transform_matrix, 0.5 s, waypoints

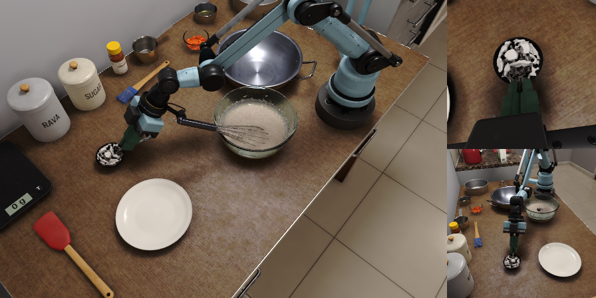R 598 116 39, 58 26 -77, 40 -92 0, 5. Camera 378 646 805, -3 -55 -84, -100 5 0
matrix: 0.707 0.402 0.582 0.598 0.307 -0.916 0.260 0.116 0.638 -0.005 -0.770 0.039; gripper: 0.005

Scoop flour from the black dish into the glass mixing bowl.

matrix: 0.599 0.402 0.693 0.596 0.260 -0.916 0.307 0.116 0.757 -0.004 -0.653 0.048; gripper: 0.000
